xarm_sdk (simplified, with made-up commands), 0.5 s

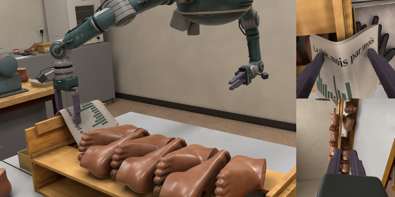R 20 -158 177, 1 99 -17, 0 -17 -99, 16. L 213 560 205, 1 0 -100, 100 1 1, 80. Camera -797 1253 585, 66 -70 -27, -74 -67 -7
right.set_servo_cartesian([19.6, -158.2, 176.6, -99.8, 0.0, -0.4])
right.set_gripper_position(169)
left.set_servo_cartesian([212.6, 559.9, 204.8, 179.6, 0.0, 90.8])
left.set_gripper_position(850)

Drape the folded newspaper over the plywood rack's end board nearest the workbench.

right.set_servo_cartesian([19.4, -158.2, 176.6, -99.8, -0.1, -0.4])
left.set_servo_cartesian([212.7, 555.4, 260.4, 179.6, -0.1, 90.7])
